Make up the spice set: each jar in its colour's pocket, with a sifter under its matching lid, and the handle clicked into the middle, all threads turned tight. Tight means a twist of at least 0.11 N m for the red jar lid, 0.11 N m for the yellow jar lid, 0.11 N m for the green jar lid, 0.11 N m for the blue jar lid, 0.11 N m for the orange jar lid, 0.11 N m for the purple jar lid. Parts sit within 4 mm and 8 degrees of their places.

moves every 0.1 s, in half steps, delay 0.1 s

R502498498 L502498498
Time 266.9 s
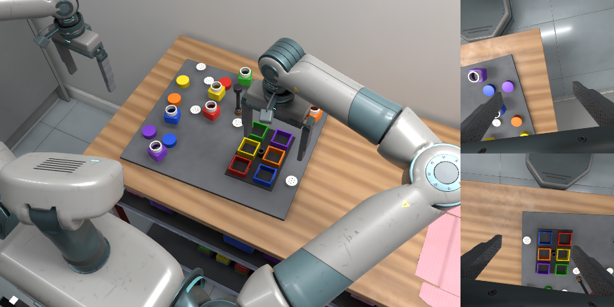C556 R519716402500600500413500549128e580658343 L396728466500600500413500549128e326643420

B500498495
B500494483
B500488467
B499482452
R507500493 L507494493 B499477440
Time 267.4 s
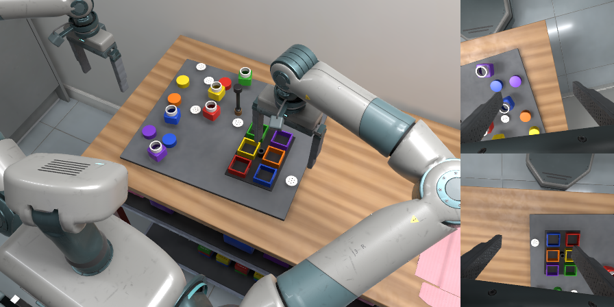C556 R530716392500600499417501556128e586658327 L414728467501600500417501556128e340642427

B499475432
B499474429
B498474430
B498476435
B499480445
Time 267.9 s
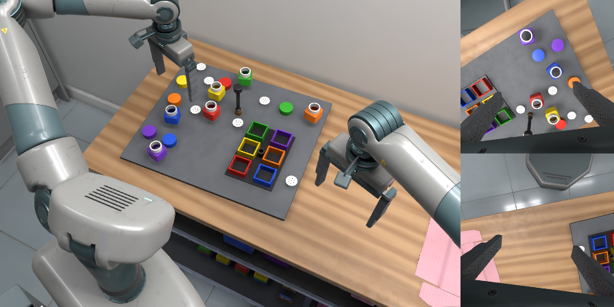C556 R560717357500600500433500575128e598657281 L465728458500600500433500575128e384643438

B500485458
B500491474
hold
hold
hold
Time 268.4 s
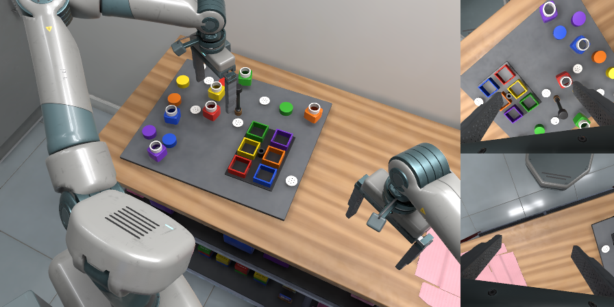C556 R568716344500600500440500580128e599658265 L482728452500600500440500580128e399642439

hold
hold
hold
hold
L498498498
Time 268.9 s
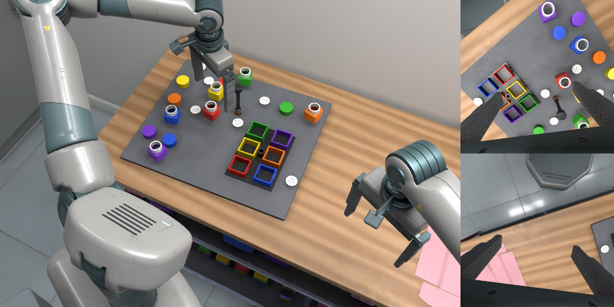C556 R568716344500600500440500580128e599658265 L482728452500600500440500580128e399642439

hold
hold
hold
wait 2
L498496498
L492496501
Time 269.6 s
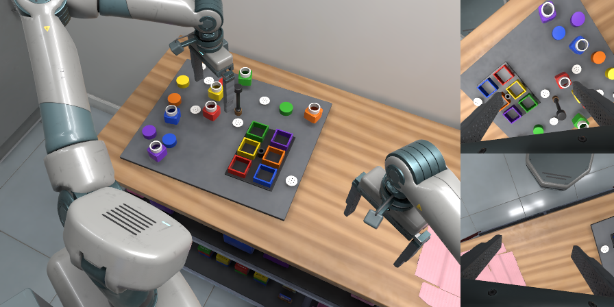C556 R568716344500600500440500580128e599658265 L481728452500600500440500580128e399643439

L487494505502498500500
L479492508
L474490513502498500500
L466488516502498500500e474504493
L461488520504496499500
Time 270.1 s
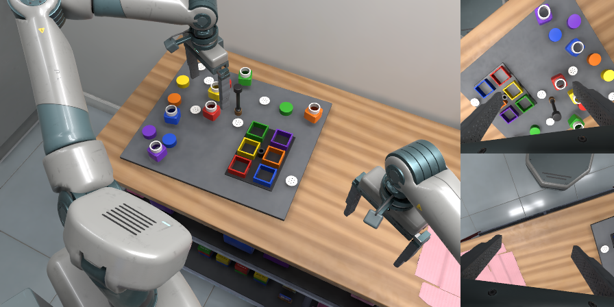C556 R567716344500600500440500580128e599658265 L477727455501600501439500579128e394644439

L455486521
L449488522504494501500e460514491
L445488523e457516490
L441490523502494500500e453520489
L439494522502496500500e451526489
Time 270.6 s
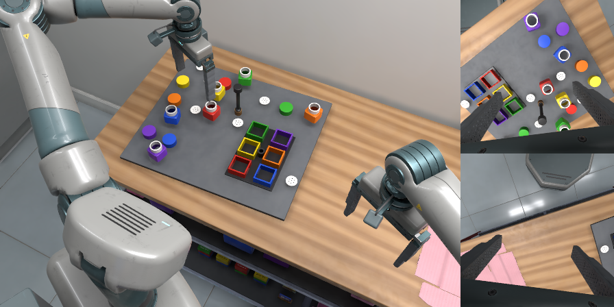C556 R567716344500600500440500580128e599658265 L467725460501600503436499577128e384648436

L438496518502496500500e449532489
L438500516e451538491
L441504513500498500500e454544492
L443508513e456548494
L449512510498500500500e460550495
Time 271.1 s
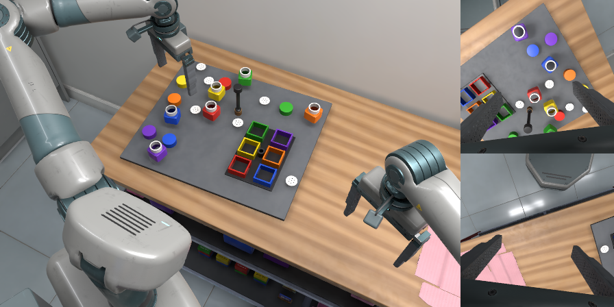C556 R567716344500600500440500580128e599658265 L455725464502600503435499576128e374655434

L452516507498502498500
L458520504
L465522500496504499500e476562502
L473524499496506501500e485562507
L481526497496510501500e492568512
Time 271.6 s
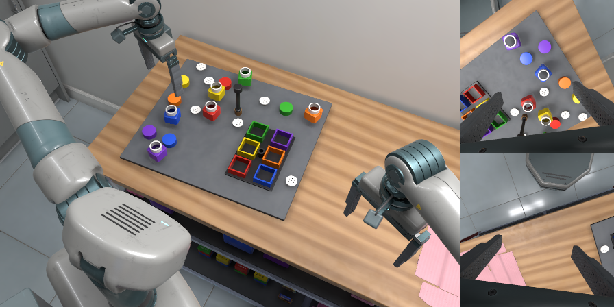C556 R567716344500600500440500580128e599658265 L446730466504600500436502577128e365671434

L489526496496510501500e496568513
L497524494498512500500e503572516
L503522493498512500500e514570520
L509520492498514500500e519570523
L515518493498514500500e524566522
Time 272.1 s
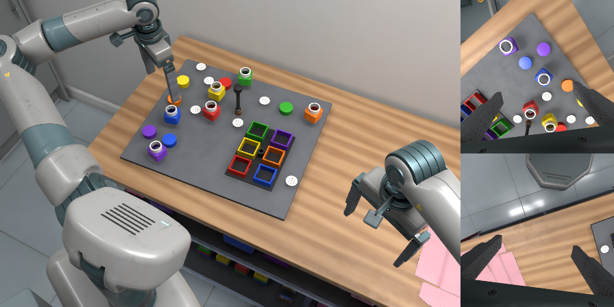C556 R567716344500600500440500580128e599658265 L445735466504600498443504582128e365683436

L519516492498516500500e529562523
L523512494500516502500e531558525
Re499498504 L525508493500516502500e535550524
L526504495502516502500e537542524
L528502495502516502500e537536524
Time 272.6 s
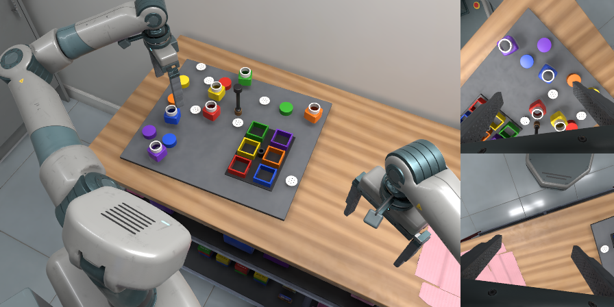C556 R568716344500600500440500580128e599657265 L449738465503600497452504588128e369692440

L528498497502514502500e541534523
L526496497502512502500e539524521
L524494496502512502500e534518518
L522494496502510502500e529514515
L518494497504510501500e531512514
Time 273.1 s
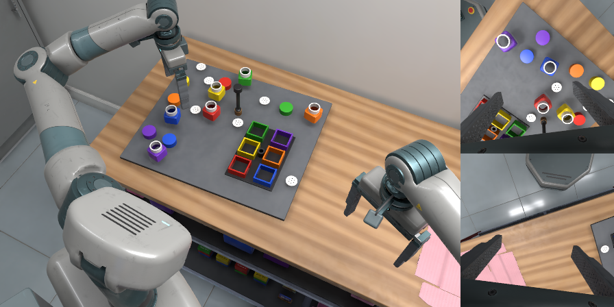C556 R568716344500600500440500580128e599657265 L455738465501600498461502592128e376698443

L516494497502508502500e525512512
L511494496502506502500e522510510
L507496497e516506507
L506496497e509506504
Le505500503
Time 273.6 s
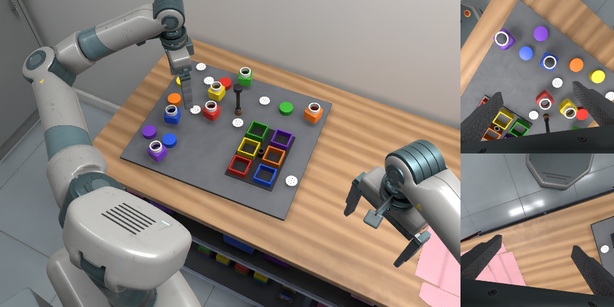C556 R568717344500600500440500580128e599657265 L458738465500600500465500594128e380699445

L501496496500502500500
hold
L499498496
hold
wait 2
L499496496
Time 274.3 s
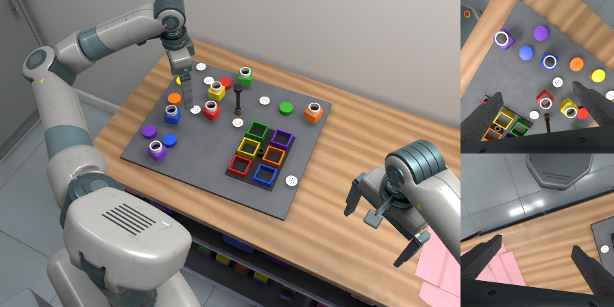C556 R568716344500600500440500580128e599657265 L458738465500600500466500594128e381699446

L499496494
hold
L499496496
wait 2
L492514501502512500500
L481534506502524500460
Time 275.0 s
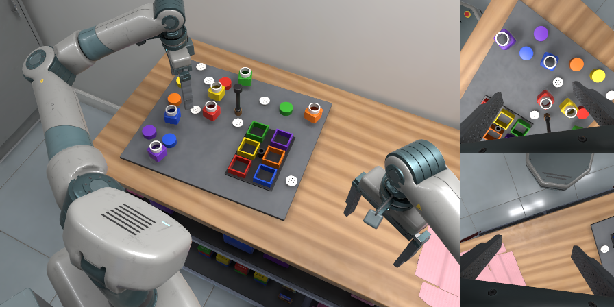C556 R568716344500600500440500580128e599657265 L458738465500600500467500595128e380699445

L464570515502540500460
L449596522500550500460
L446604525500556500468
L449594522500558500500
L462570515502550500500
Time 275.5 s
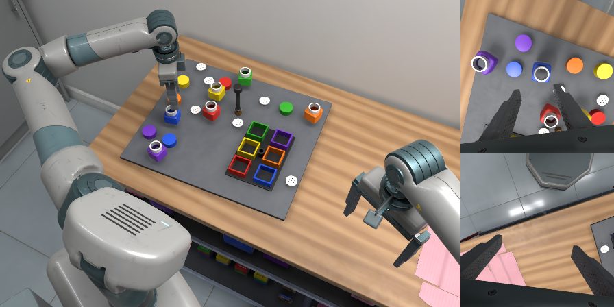C556 R567716344500600500440500580128e599657265 L450754469500600500498500600060e371695441

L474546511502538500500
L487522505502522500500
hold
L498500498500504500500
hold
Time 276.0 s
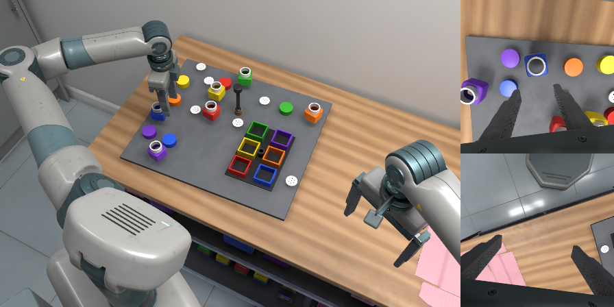C556 R568716344500600500440500580128e599657265 L446763471500600500520500598060e367691438

hold
hold
L484496501
L467494506500498500500
L443492513500496500500
L432490517
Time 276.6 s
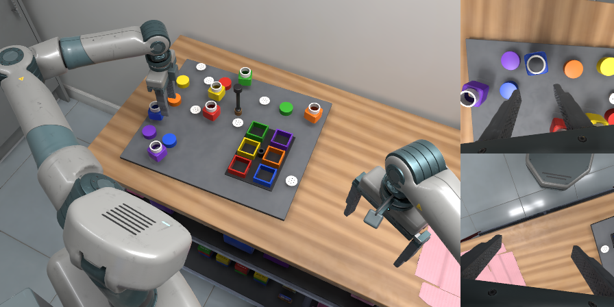C556 R568717344500600500440500580128e599657265 L443763472500600500519500598060e364688436

L440494515
L457502510500498500500
hold
L492502501
hold
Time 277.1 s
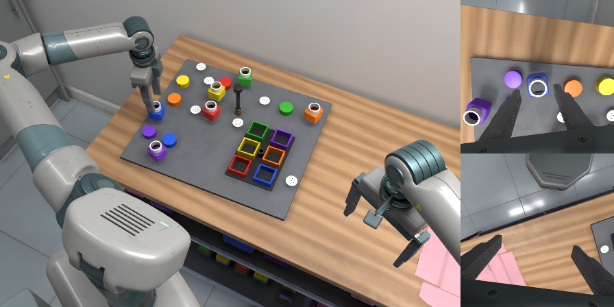C556 R567716344500600500440500580128e599658265 L433763475500600500518500598060e360683432

hold
hold
L499532496
L502566498502502500500
L502580498
L500566500
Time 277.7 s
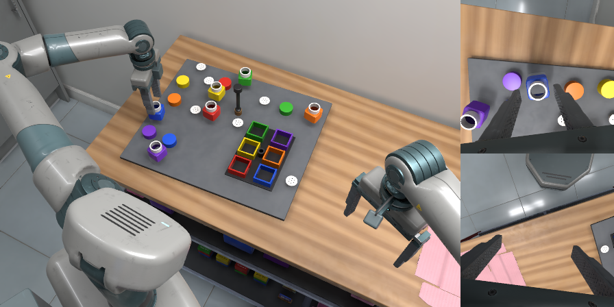C556 R567716344500600500440500580128e599657265 L433769475500600500518500598060e361684433

L500538498
L499516496500500500477
hold
hold
hold
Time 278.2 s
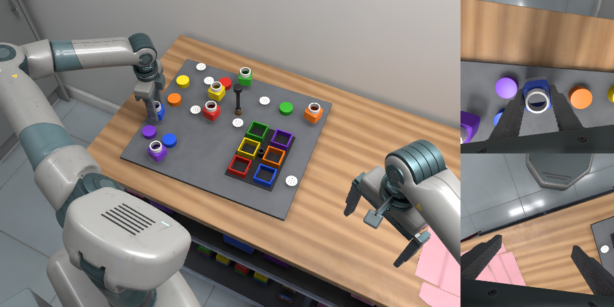C556 R567716344500600500440500580128e599657265 L433776475500600500518500598043e362685434

L500494498
L502480498
L505462495
L525446481
L548438464500502500500
L585444441500506500500
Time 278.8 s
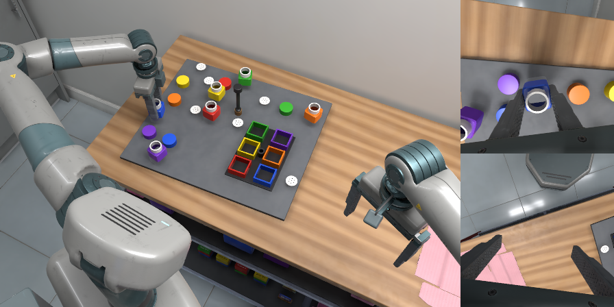C556 R567716344500600500440500580128e599657265 L435770474500600500518500598043e362685434

L610456426500508500500
L628472415500510500500
L636482409500510500500
L637488407500510500500
L637492407500510498500e636598552
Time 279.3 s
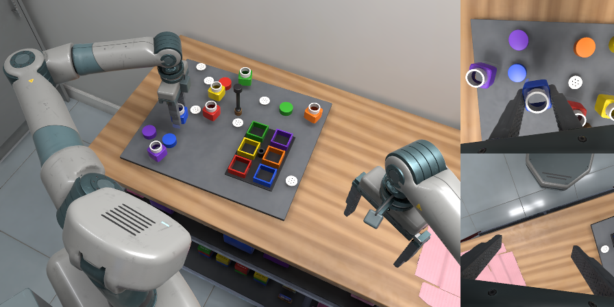C556 R568716344500600500440500580128e599657265 L459763458500600500524500597043e378703444

L637494407500512498500
L638496409500512500500e656568540
L637496407500512500500e659538535
L636498409500510500500e659500531
L634500410500510498500e653478524
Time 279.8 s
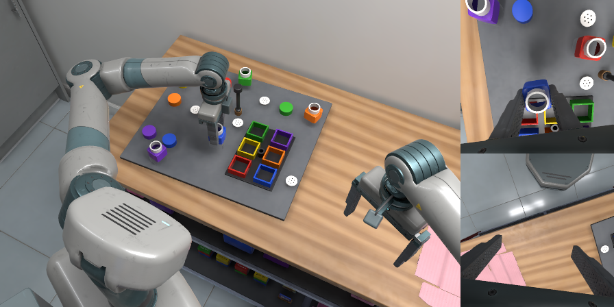C556 R568716344500600500440500580128e599657265 L489763439500600500532500595043e411715453

L628500413500510498500e653486512
L613502422500510498500e637490503
L594504436e615488497
L566504453500506498500e579484497
L545504469e552492496
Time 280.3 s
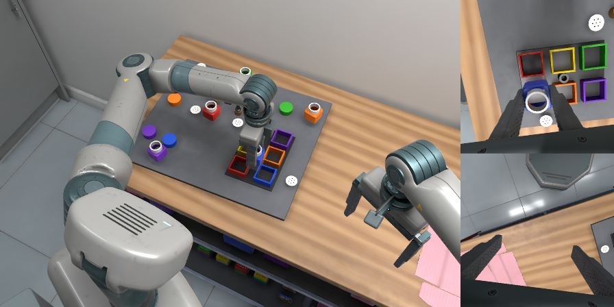C556 R568716344500600500440500580128e599657265 L512763423500600501538500593043e434713454

L521502482
L509500492
hold
hold
hold
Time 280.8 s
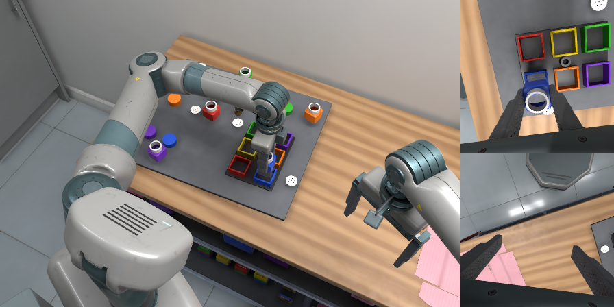C556 R568716344500600500440500580128e599657265 L517764419501600500539500592043e441711454

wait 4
L498508500
L498518498
L498536498
L498546498
L498548498
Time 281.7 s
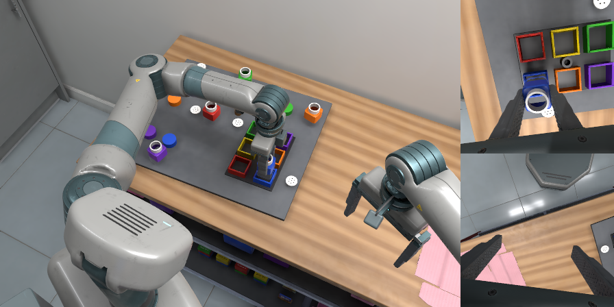C556 R568716344500600500440500580128e599657265 L517768419500600500539500592043e440713453

L500542498
L500528498
hold
hold
hold
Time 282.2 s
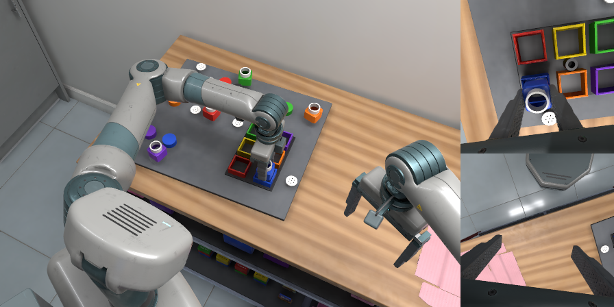C556 R568716344500600500440500580128e599657265 L517775420500600500539500592043e439717453

hold
L500498498
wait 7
L500498498500500500515
hold
hold
hold
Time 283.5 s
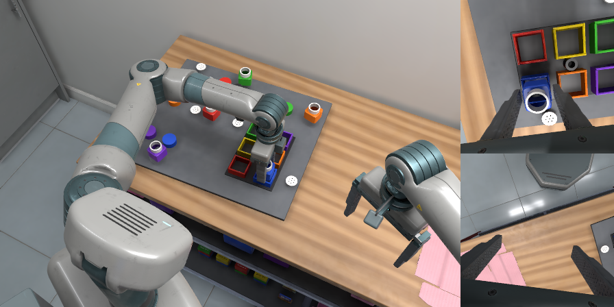C556 R568716344500600500440500580128e599657265 L517775420500600500539500592058e440717453

L498494498
L498478498
L500454500
L503420504500502500500
L511398514500504500503e523444506
L529402537500508500500e526428507
